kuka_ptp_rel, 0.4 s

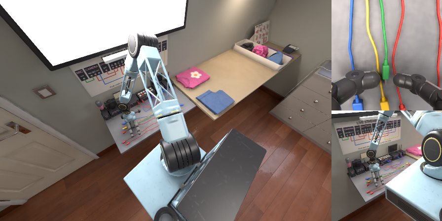R joints 28 60 27 115 -58 26 -113, 585 -34 19, -10 4 -99, -91 39 11, 19, tips 0 -22 158, 30 125 157, 0 20 160, -30 125 157. Torso joints 632. Base. Camera -9 151 994, 41 -42 -81, -72 -69 0

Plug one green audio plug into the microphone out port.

PTP_REL {A1 -0.46, A2 0.83, A3 -0.80, A4 -0.40, A5 -0.60, A6 -0.73, A7 0.39}
GRIP(18.4)
